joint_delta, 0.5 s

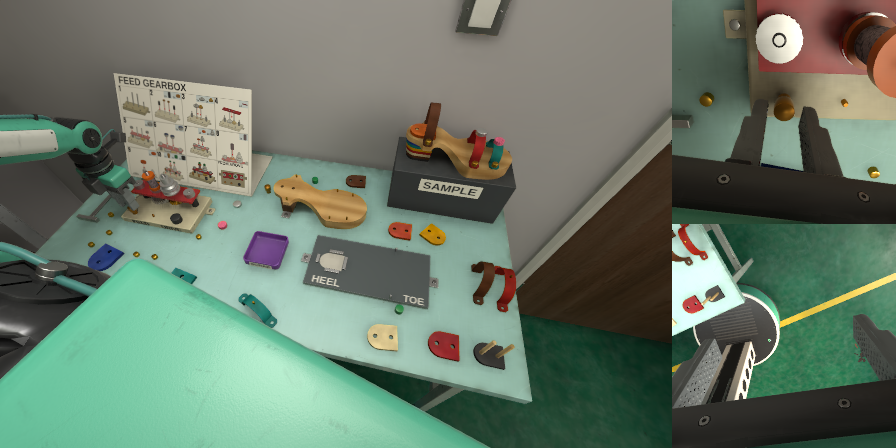R joints 147 61 -120 97 -62 108 -146, 496 -412 522, 0 0 -100, 0 -100 0, 110. L joints 41 98 -75 82 102 -58 -12, 349 766 60, 0 0 -100, 11 -99 0, 27. Torso joints 676. Base. Head 27 52. Camera 121 36 659, 55 28 -79, 46 -89 0

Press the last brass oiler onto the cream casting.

R499499500500500499500500 L573517572576448367632517 B500500500 E500500
